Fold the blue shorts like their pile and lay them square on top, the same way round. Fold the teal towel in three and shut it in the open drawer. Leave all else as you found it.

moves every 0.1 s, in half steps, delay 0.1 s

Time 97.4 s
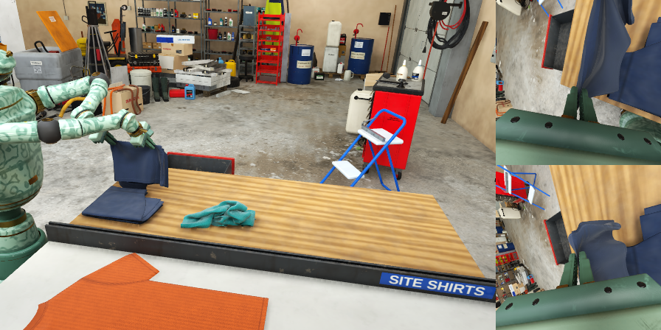C523 R392647650534574557487564424006e319605571 L344648657534574557487564424006e321583694

R496538484506500500500e509516468 L496538484
R495528480 L495528480504500500500
R493516474 L493518474
R491512468 L491512468
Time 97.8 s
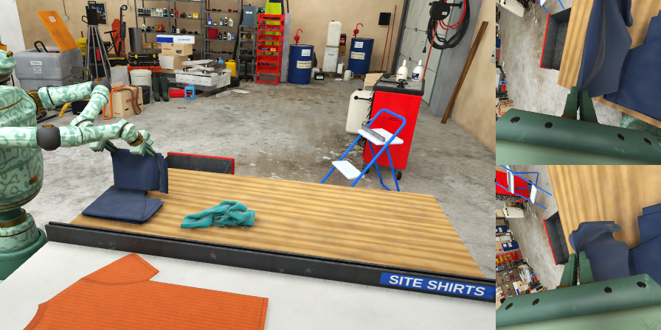C523 R392655647534572560488567427006e321608564 L344656654535572560488567426006e324589688

R493504460 L493504460
R493502454 L493502454
R491502452 L491502452e509500452
R489504452 L489504452e509508454
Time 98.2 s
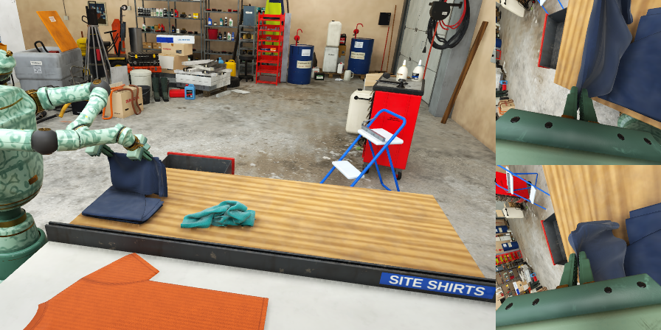C523 R391657641534572560488567427006e322608554 L343658647535572560488567427006e326589679

R491506454e502494448 L491506454e505506454
R493508458e499496456 L491510458
R493510464e497500464 L493512464
R491520470e497510470 L493518470
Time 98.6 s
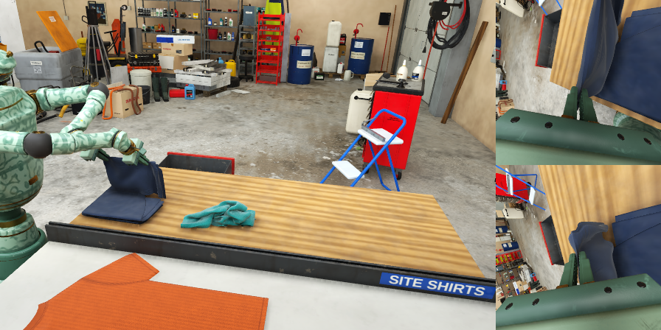C523 R389658630535572560488567427006e323607543 L341659636535572560488567427006e327590669

R495516478e497508478 L495516478
R498512484e498506484 L496512484
R496506492e500504492 L496506492
R498502496e500502498
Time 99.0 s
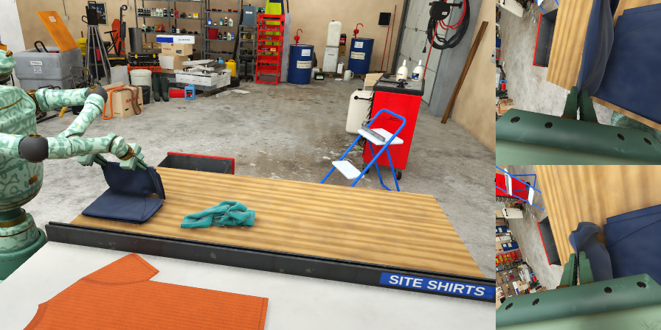C523 R388662625534572560488567427006e323609538 L340663631535572560488567427006e328593664

hold
hold
hold
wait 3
R498504492502500500500 L498506490
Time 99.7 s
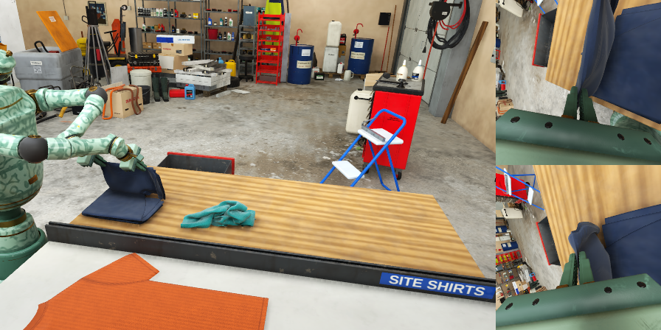C523 R388662624534572560488567427006e323609537 L340663631535572560488567427006e328593663

R495512482 L495512482502500500500
R493522472 L493520472
R493526468502500498500 L493526468502500500500
R493530466 L493530466502500500500
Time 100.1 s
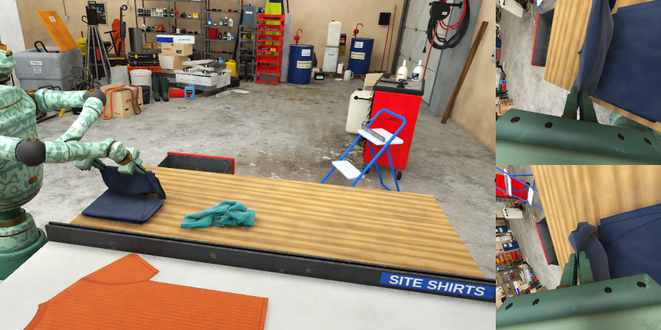C523 R387666620534572561488568427006e322611534 L339667627535572560488567427006e328595659

R491532464504500500500 L493532466504500500500
R493530464 L493530464
R493530466 L493530464e493534460
R493528466502500500500 L493530466502500498500e493536468
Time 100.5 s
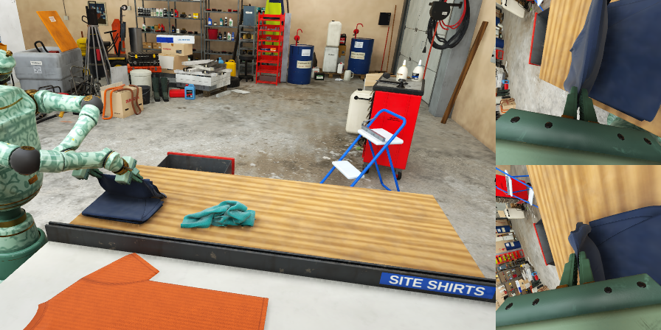C523 R386673613535570562488569429006e320615527 L338674619535570562488569428006e327600650

R491532466 L493530468
R493532466502500500500 L493532466502500500500
R493530466 L493530466502500500500
R493530468502500500500 L491532468
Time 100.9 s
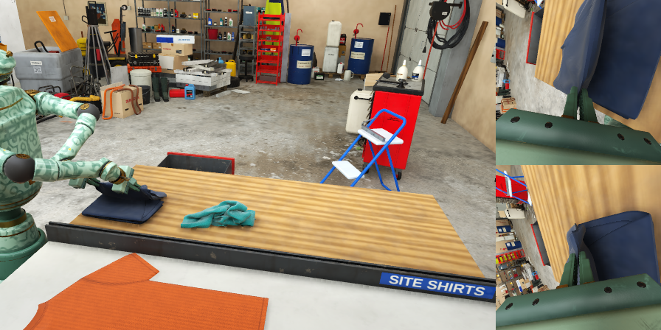C523 R385679606535570563488570429006e318620522 L337680613535570563488570429006e325608643

R493532468 L491532468
R493534468502500498500 L493532466502500500500
R493532466 L493532468
R493532468502500500500 L493532468502502498500
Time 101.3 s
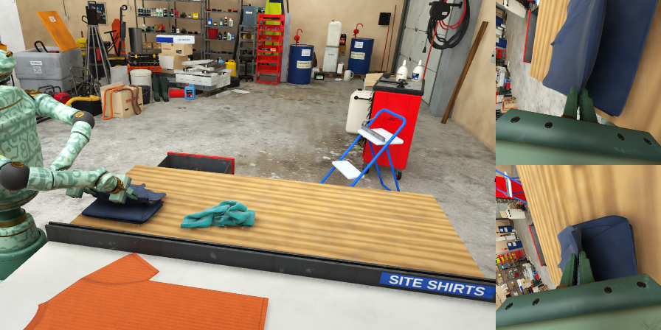C523 R383687599535568564488571430006e315625517 L336688605534569564489571430006e321615635

R493532470504500500500 L493532470502502498500e475542471
R493532472504500500500 L493532472504500500500
R495528474504500500500 L495528476504500500500
R495522480 L495522478e476542485
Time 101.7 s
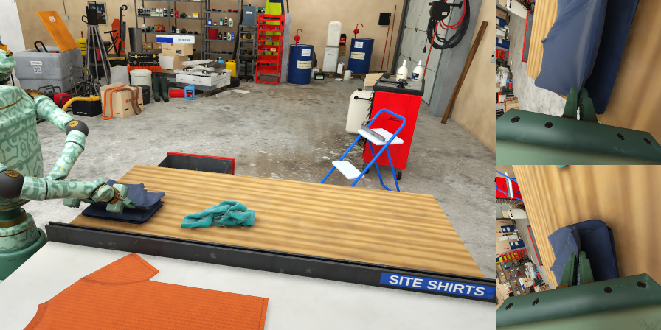C523 R382694592535567565489572432006e311631514 L334695599535567566489573432006e316623628

R496516486502500500500 L498516486502502498500e480546499
R498508494 L498510494e488530502
R498502498
L500498500500500500500
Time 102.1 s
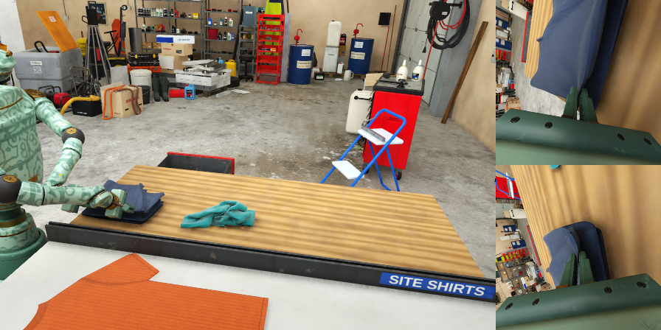C523 R382697590535566566489573433006e309635512 L334698597536566566489573433006e312631626

L498498500
hold
hold
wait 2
R494500496496500500500 L496500496496500500500
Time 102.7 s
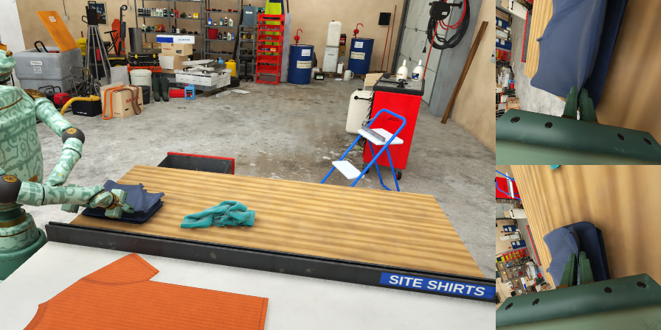C523 R382697590535566566489573433006e309635512 L334698597535566566489573433006e312631626

R490500492492500500500 L490500492492500500500
R488500488490500500500e508474492 L488500488490500500500
R488500490492500502500e508474494 L488500490492500502500
R492498494 L492500494
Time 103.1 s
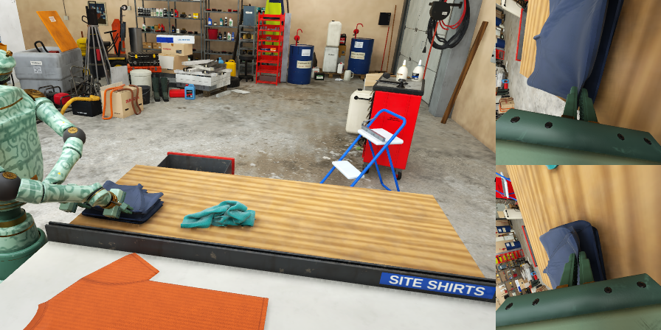C523 R380697588535570563488570429006e309632511 L332698595535570562488569429006e312631627

R496500498498500500500 L496498498498500500500
L498498498
hold
hold
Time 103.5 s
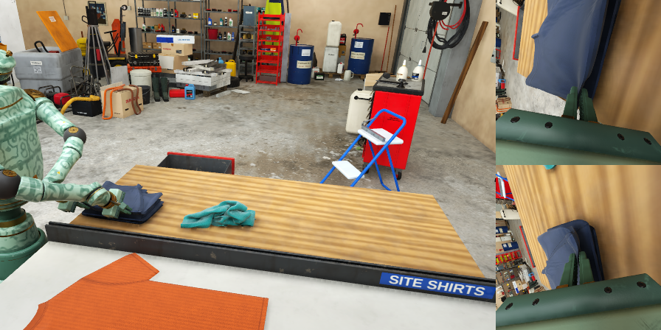C523 R380697588535571562488569428006e310629510 L332698594535571561488568428006e313630628

hold
R500496500500500500524 L500498500500500500524
L500496500
R498496500
hold
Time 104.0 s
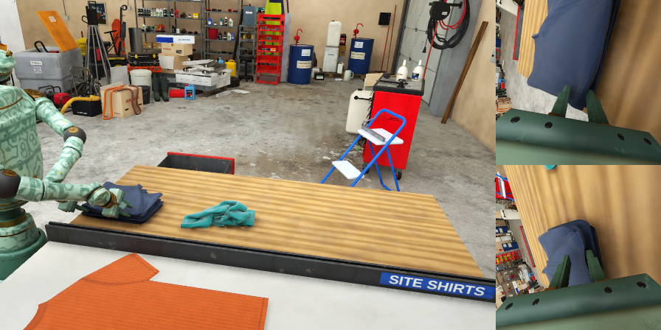C523 R380697588535571562488569428030e310629510 L332697594535571561488568428030e313630628

R500498500
hold
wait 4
R498498502
hold
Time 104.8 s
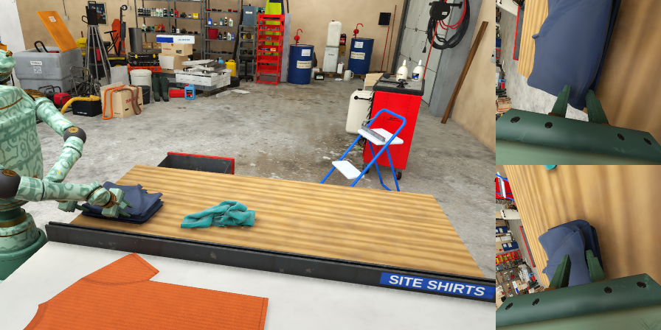C523 R380696588535571562488569428030e310629510 L332697594535571561488568428030e313630628

R500498502
hold
hold
R496496490494500500500 L496496490494500500500
R495494476486500502500 L495494476486500502500
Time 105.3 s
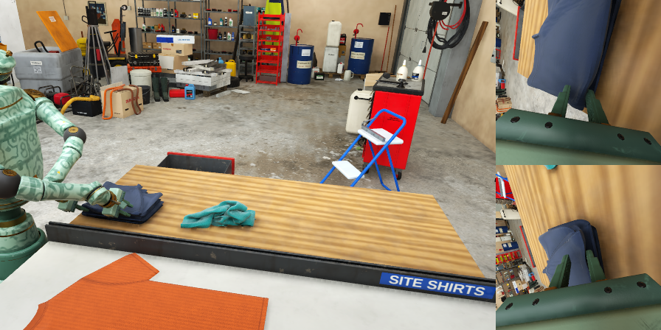C523 R380696588535571562488569428030e310629511 L332697594535571561488568428030e313630628

R495486466478498503500 L495486466478500503500
R493482464474498505500 L493482464474500503500
R493472464474500505500 L493472466472500503500
R493468468474500503500 L493468470474500503500
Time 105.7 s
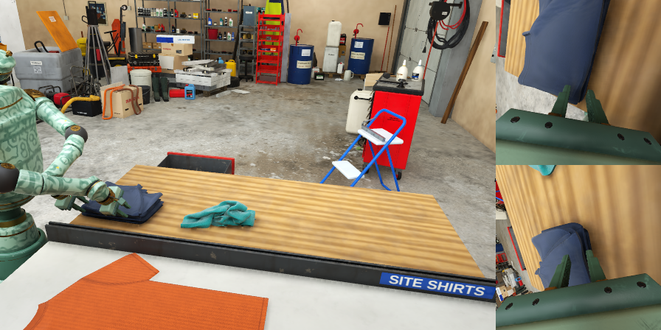C523 R379695583533578553487560421030e312621509 L331696589534578553487559421030e314629629

R495462478474500503500 L495462476476500503500
R498460486476500503500 L498460486478500503500e519488531
R500458494480500503500 L498460494480500505500
R500460498482500503500 L500460498482500503500
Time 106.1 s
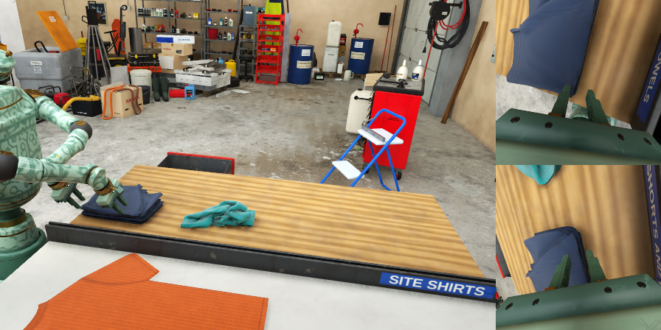C523 R378687577532588536486542410030e314611509 L330687583532588536486542410030e318625635

R500458500484500502500 L500458498484500502500
R498458502484500504500 L500458502484500502500
R500458504484500502500e511458524 L500460504484500502500
R500464506486500502500e511462526 L500464508486500502500
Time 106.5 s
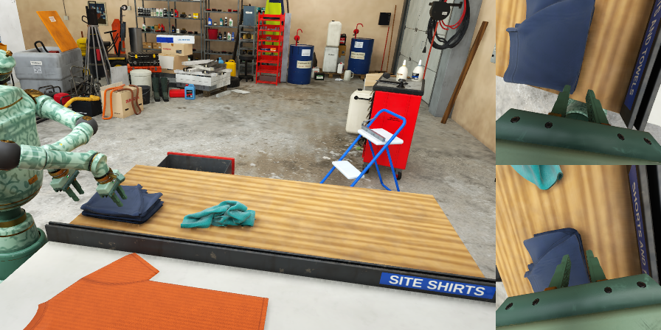C523 R378678576530592525485531406030e316603512 L330679583530592524485530406030e322621641

R500470508488500502500 L500470508490498502500
R500478506490500502500 L500478506492498500500
R500486504 L500488502496500500500
hold
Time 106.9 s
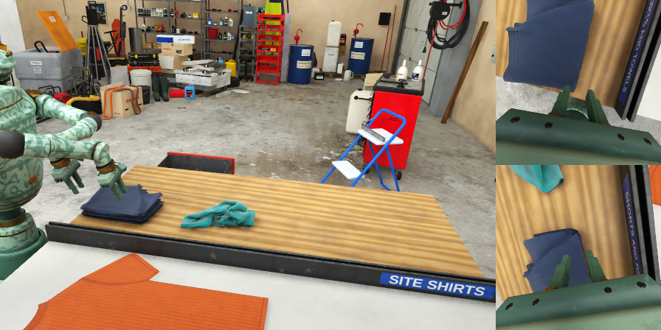C523 R378672578528594517485522404030e318596517 L330673584528595516485521403030e325619647

hold
hold
R488496488 L499496524498500500500
R473492475498498500503 L501492548496498500503e510500552
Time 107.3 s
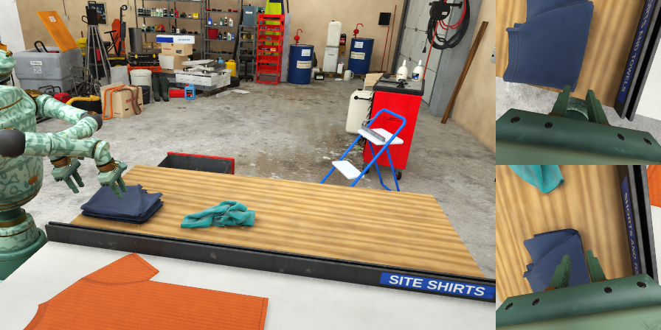C523 R378671578528595516485521403030e318596517 L330672584528595516485521403030e325618648

R459488461494496502500 L502488574496496502500e512500578
R451488451494496504500 L503486590496496504500e509498596
R446488446494496504503 L505486598494496504500e503496608
R446486444494496504505 L505486600494496504505e495496610
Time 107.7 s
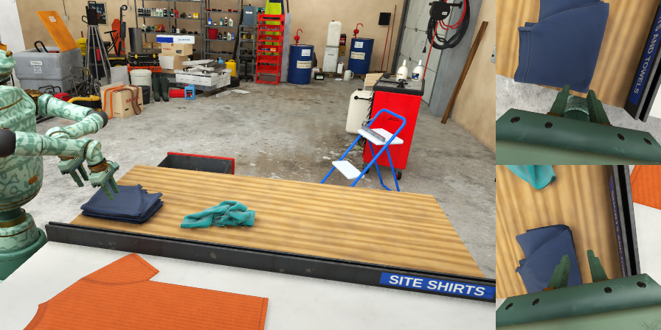C523 R370669570527595514486518403033e314593509 L331670598527595513486517402033e327618663

R444486444492496504500 L503486600496496504500e487498608
R444486444492496504500 L503484600496496504500e477498609
R444486444492496504500 L503486602494496502500e467498611
R446486446494498504504 L503486600494496502504e459500607
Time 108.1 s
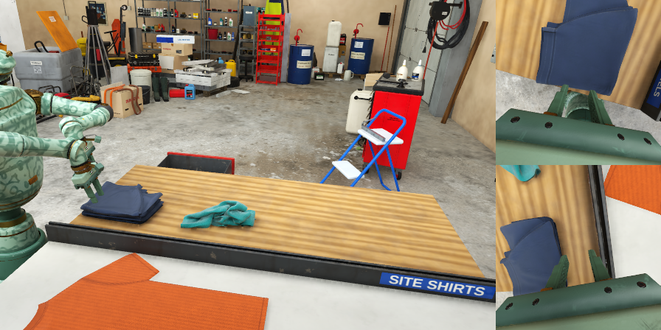C523 R359666558524596510489513402038e306589498 L332667619524597509488513401038e324618686

R444486444494498504500 L505486602496496504500e449502608
R446486444492496504503 L505486598496496504503e443498598
R444486442492496504500 L503486600496496504500e435496594
R444486446492496504500 L503484600496496504500e427496592
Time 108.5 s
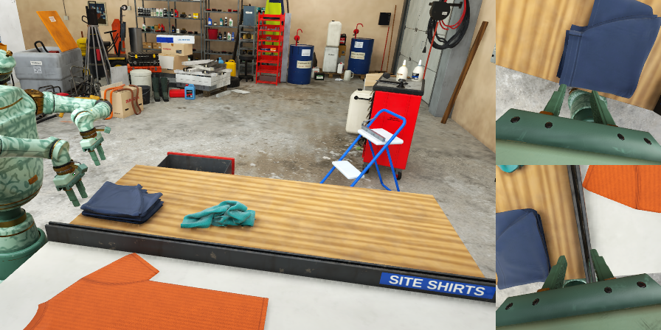C523 R349664548523597507491510401045e296587488 L333665637522597506490508401046e314618709

R446486446492496506500 L503486600494496504500
R448488445494496506504 L505486598494496502504
R450488447494496504500e439520460 L505486592496496502500
R455490453494498504500e445526466 L502486580496496502500
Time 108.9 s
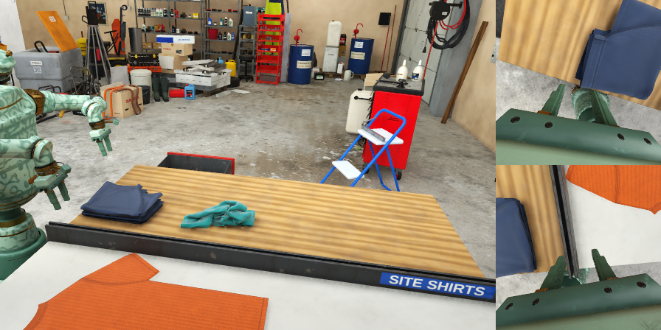C523 R337661535519598503494504400049e284587479 L334661661519598501493503400049e297617727

R463492461494498502500 L502490564498496502500
R473492473496498502500 L503492548498498502500
R486496484 L501496528
hold
